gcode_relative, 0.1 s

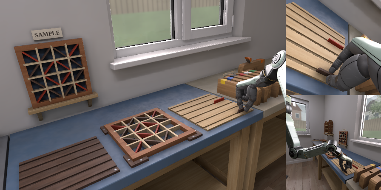R 228 -553 25, 5 -3 -100, 69 -72 6, 0, tips 19 42 149, 22 68 151, 8 52 89, -13 48 79. Base. Camera 319 378 449, 36 -86 -37, -93 -36 -9

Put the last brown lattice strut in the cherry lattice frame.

M100 (thumb) 0.0 1.4 0.1
M100 (index) -0.2 -1.8 0.1
